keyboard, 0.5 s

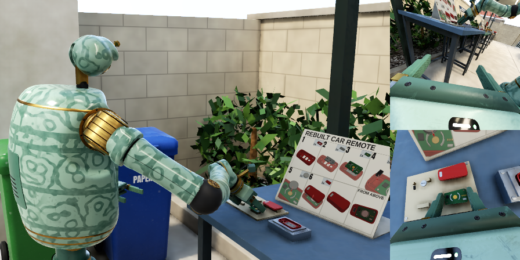R 222 563 1449, 64 68 35, 48 1 -88, 55. L -262 642 1756, 86 7 -50, -50 1 -87, 110. Base. Camera 1476, 0 20 98, 100 -1 0

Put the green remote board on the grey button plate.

R> d6 r25 s9 x1
